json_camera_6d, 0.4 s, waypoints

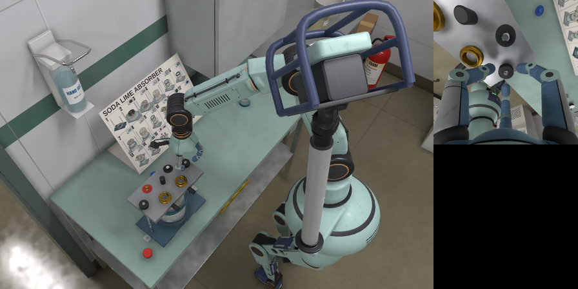R -105 53 1263, 0 60 80, 28 -77 57, 44, tips 0 -30 146, 26 15 146, -26 15 147. Base. Camera 1283, 0 -60 -80
{"arm": {"position": [-0.105, 0.053, 1.263], "rotation": [-0.961, -0.220, 0.166, 0.275, -0.771, 0.575], "gripper": 0.044, "thumb": [0.000, -0.030, 0.146], "index": [0.026, 0.015, 0.146], "middle": [-0.026, 0.015, 0.147]}, "base": [0.000, 0.000, 0.000]}

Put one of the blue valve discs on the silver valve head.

{"arm": {"position": [-0.092, 0.027, 1.251], "rotation": [-0.961, -0.219, 0.166, 0.275, -0.771, 0.574], "gripper": 0.028, "thumb": [0.000, -0.022, 0.146], "index": [0.020, 0.011, 0.146], "middle": [-0.020, 0.011, 0.147]}, "base": [0.000, 0.000, 0.000]}
